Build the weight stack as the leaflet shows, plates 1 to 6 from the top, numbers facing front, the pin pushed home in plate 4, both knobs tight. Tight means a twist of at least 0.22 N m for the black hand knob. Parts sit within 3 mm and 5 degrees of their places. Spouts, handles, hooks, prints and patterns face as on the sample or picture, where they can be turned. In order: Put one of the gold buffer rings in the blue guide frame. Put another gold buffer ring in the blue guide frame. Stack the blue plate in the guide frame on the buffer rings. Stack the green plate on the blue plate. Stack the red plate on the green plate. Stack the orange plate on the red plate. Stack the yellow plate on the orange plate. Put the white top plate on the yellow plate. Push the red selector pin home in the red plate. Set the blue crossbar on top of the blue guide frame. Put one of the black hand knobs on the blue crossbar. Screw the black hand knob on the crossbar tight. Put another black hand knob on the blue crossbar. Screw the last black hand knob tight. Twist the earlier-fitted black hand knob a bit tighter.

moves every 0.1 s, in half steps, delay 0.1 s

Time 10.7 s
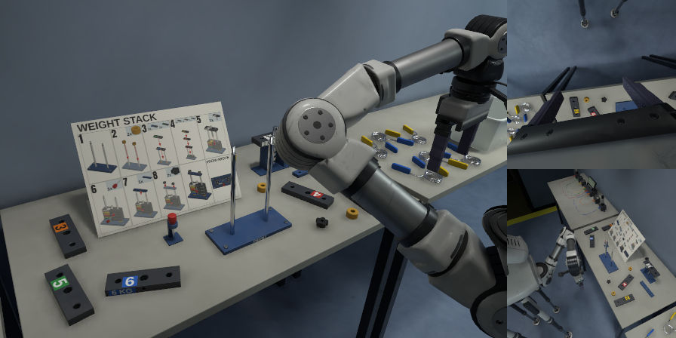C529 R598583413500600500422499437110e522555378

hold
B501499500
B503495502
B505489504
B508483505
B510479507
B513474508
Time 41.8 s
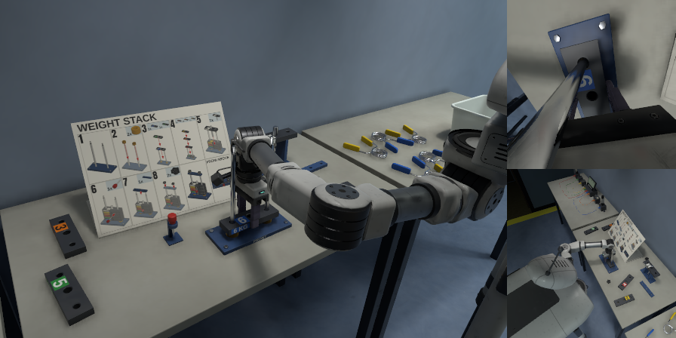C529 R504654453502600496444504583050e536587372

hold
hold
hold
hold
hold
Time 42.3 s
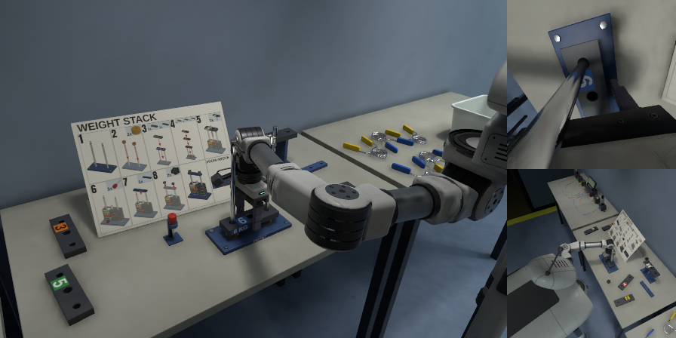C529 R504654453503600496444505583068e536588372

hold
R499488501
R499468501
R499446501
R500432503
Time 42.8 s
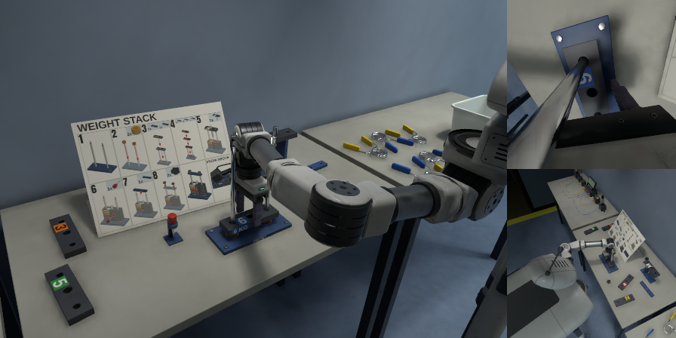C529 R503650453503600496444505583068e536586372

R499424504
R499420504
R503422497
R512428486
R525436465
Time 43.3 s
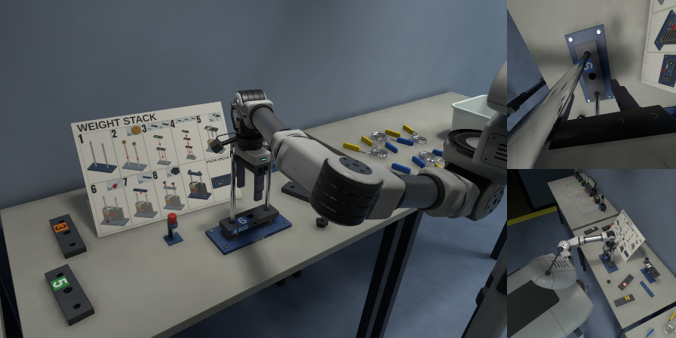C529 R504628452503600496444505583068e538574373

R539448443e539482446
R552460422e554492426
R561474411
R560484412
R554494423
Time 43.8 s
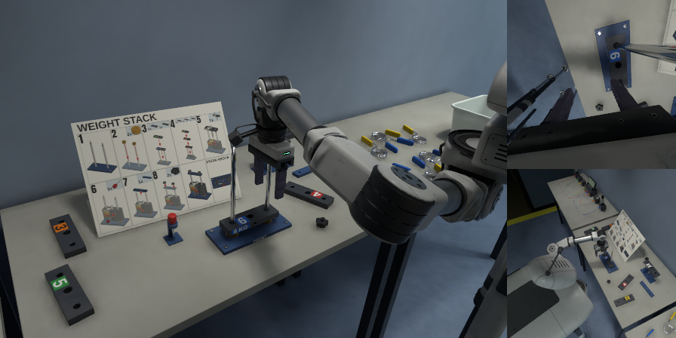C529 R516618435502600496444505583068e549571358

R536500445
R517500475
hold
hold
hold
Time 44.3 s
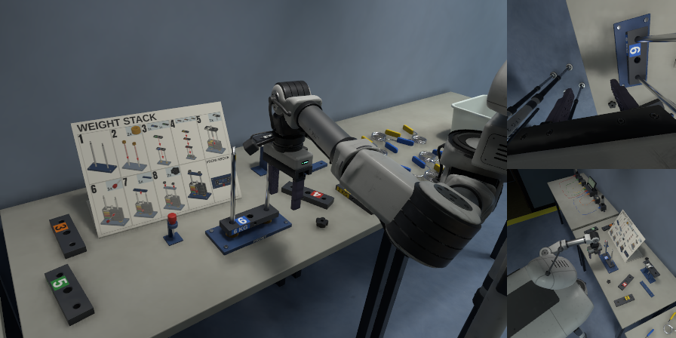C529 R522618426503600496444505583068e559572348

B502502505
B509509518
R499502499 B519517535
B526525550
B530529559
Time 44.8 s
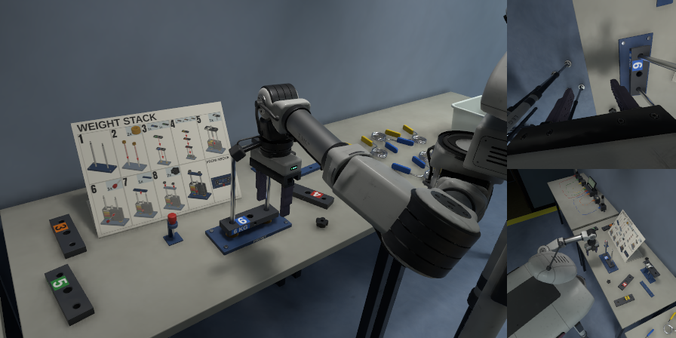C529 R512618416503600496438505579068e556572343

B529528558
B525524550
B518517535
B508507516
hold
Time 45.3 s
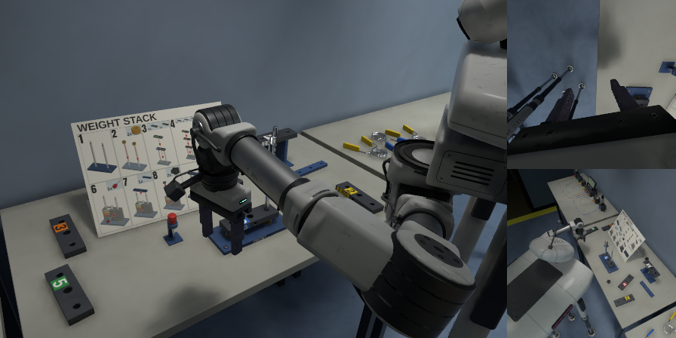C529 R489618388504600497426505567068e545572323

hold
hold
hold
hold
hold
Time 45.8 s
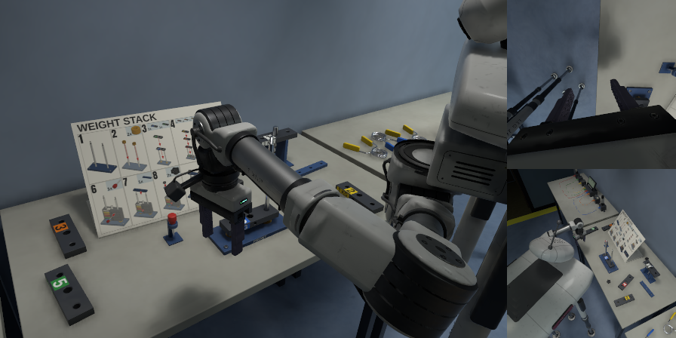C529 R490618389504600496426505567068e545572322

hold
hold
R468508497504518502504
R432518495506536506500
R404528493505550504500
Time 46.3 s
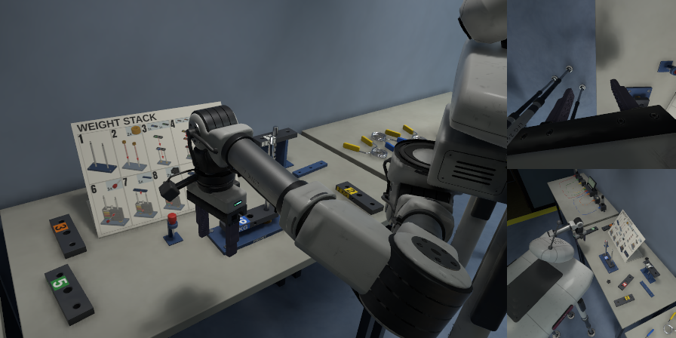C529 R486619388502600498432503573068e544573322

R389534492504560502500
R382540496501568502500
R383542501501570502500
R386544506499570503500
R387546508499570503500
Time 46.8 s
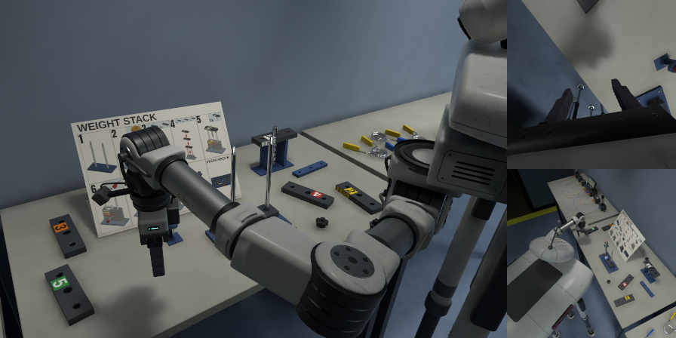C529 R456629388501600501482500598072e527583330

R387548512498568501500
R389548516498568501500
R393548518499566503500
R397546518499564503500
R400544519499560503500
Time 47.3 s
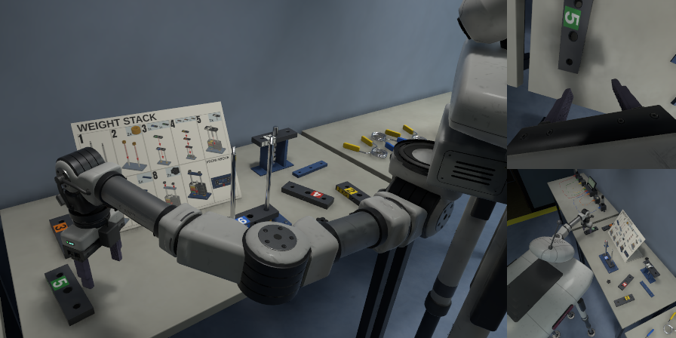C529 R428642391501600500542500591072e509590348

R405540520499556503500
R422534517499546503500
R439526514501536502500
R466512508501520502500
R486504504
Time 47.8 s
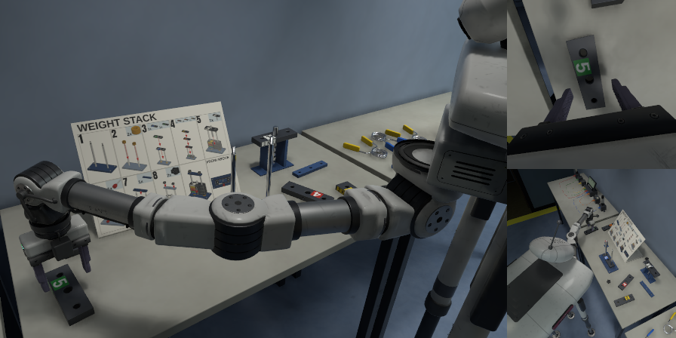C529 R408651396501600500576499565072e496595374

hold
hold
R498514501
R498530501498500501500
R498542501
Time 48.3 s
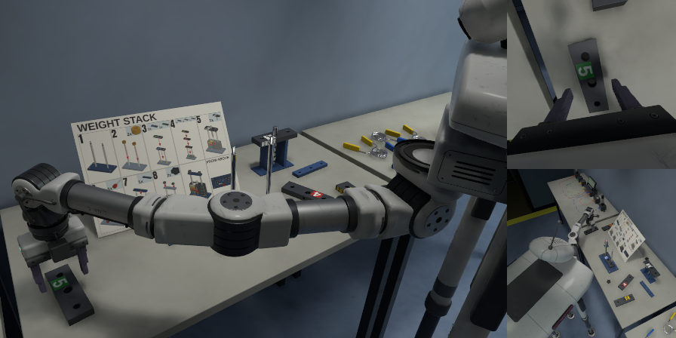C529 R407653396500600500576500565072e495596377

R500542500
R500534500501502502500
R500524500
R500514500
R498504501
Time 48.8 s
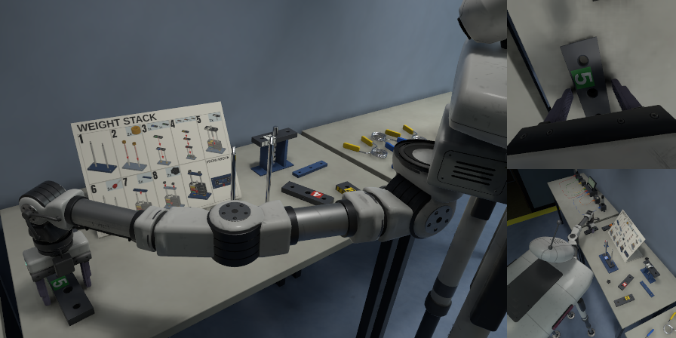C529 R407662396499600500577500564072e495600376

hold
R500498500500500500460
R500500500500500500460
R500500500500500500460
R500500500
hold
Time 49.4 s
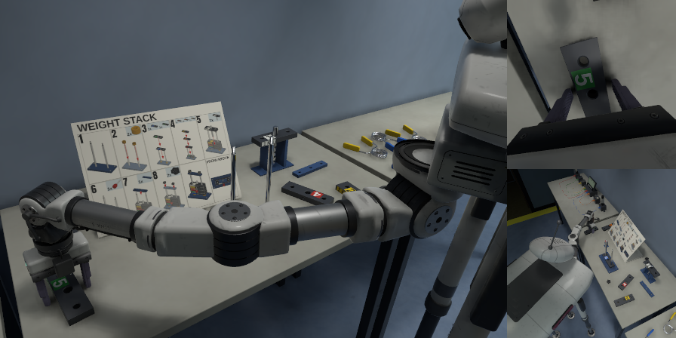C529 R407662396499600500577501564071e495601376

R500500500500500500460
R499500498500500500490
R499500498500500500490
R499496498498500501490
R501480497
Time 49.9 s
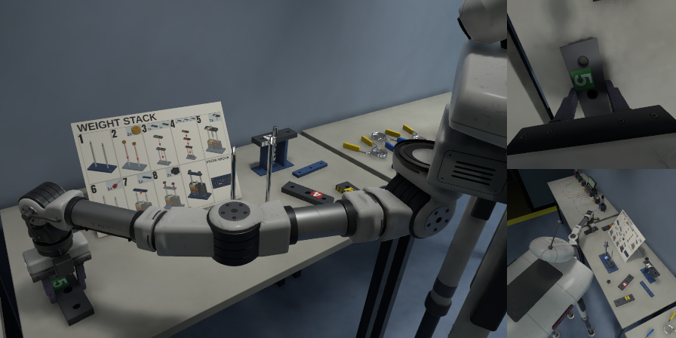C529 R407662396500600500577500564050e495601377

R503458494
R510432485
R519410477
R527404463
R532410456
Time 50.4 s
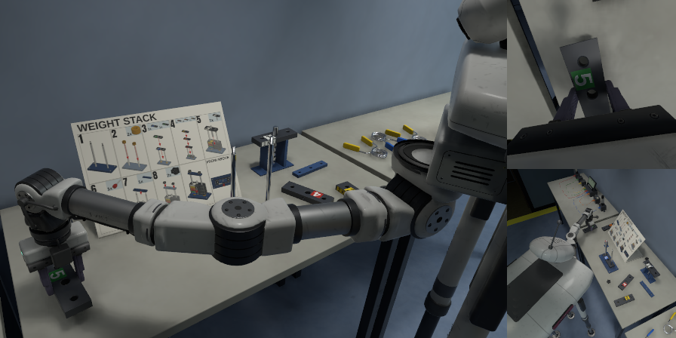C529 R409651393499600499577501564050e497595371

R531422457
R525434467
R516458479
hold
hold
